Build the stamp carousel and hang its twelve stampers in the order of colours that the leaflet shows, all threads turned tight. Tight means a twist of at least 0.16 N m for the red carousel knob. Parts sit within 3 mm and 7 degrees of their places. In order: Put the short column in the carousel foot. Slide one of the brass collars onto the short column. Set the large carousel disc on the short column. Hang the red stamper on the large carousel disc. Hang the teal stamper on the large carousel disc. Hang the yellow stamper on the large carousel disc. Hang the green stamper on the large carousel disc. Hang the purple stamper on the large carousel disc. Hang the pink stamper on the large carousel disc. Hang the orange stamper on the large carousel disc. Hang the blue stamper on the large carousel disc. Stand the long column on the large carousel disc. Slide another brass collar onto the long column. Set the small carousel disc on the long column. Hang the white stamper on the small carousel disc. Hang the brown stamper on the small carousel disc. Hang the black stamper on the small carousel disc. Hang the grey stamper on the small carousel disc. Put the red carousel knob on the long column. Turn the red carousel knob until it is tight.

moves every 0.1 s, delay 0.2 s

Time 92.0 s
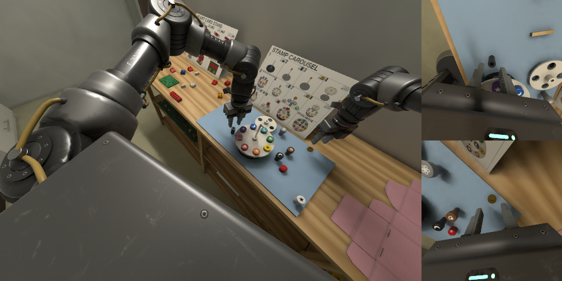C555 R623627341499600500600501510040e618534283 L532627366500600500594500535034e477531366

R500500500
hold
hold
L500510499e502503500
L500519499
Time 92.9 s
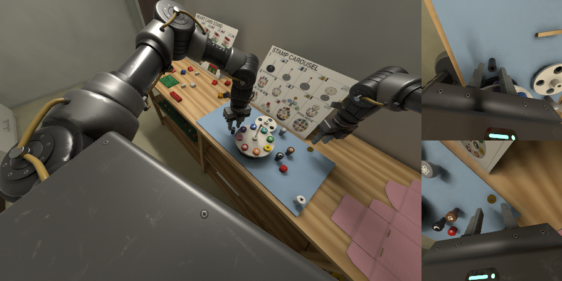C555 R623627341500600500600500510040e618534283 L532634366500600500594500535034e478534366

L500503500
hold
hold
L500500500500500500482
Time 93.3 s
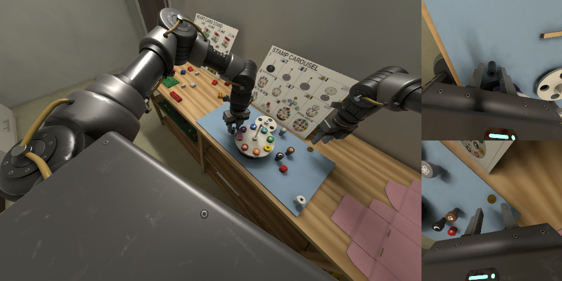C555 R623627341500600500600500510040e618534283 L532638366500600500594500535034e479538366

hold
hold
hold
hold
hold
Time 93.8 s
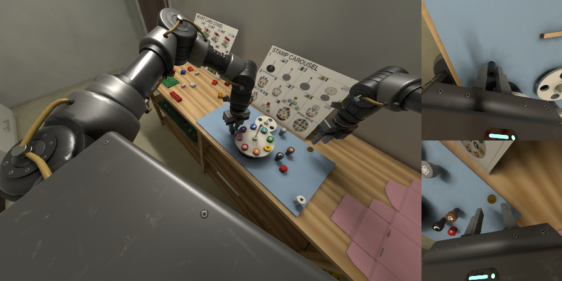C555 R623627341500600500600500510040e618534283 L532638366500600500594500535019e479538366

L500487499500500500494
L500473499
L503456497
L506447493
L514444486e506461490
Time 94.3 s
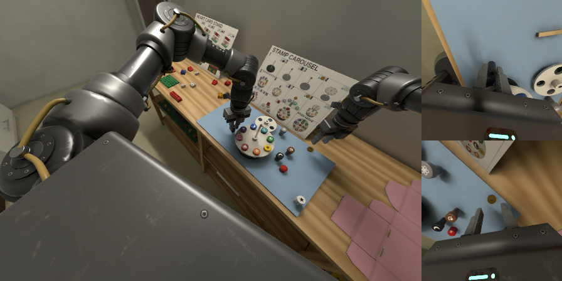C555 R623627341500600500600500510040e618534283 L532632366500600500594500535019e478535366

L520446480e514462486
L524448476e519464483
L525449474e519460479
L526452473e522460475
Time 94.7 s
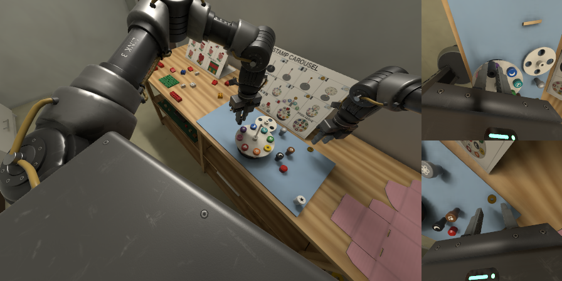C555 R623627341500600500600500510040e618534283 L538612360500600500594500535019e480521363

L528458471e524467475
L528474472e525482480
L524491476e523494485
L515502485
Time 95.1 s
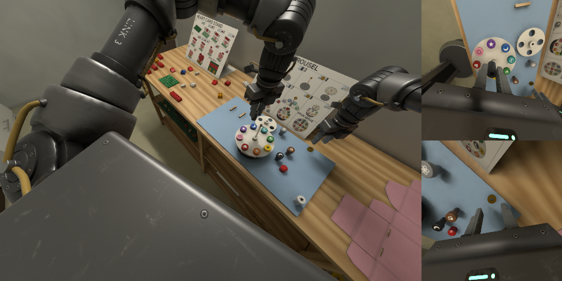C555 R623627341500600500600500510040e618535283 L548594350500600500594500535019e488507355

L506505494
hold
L499503500
hold
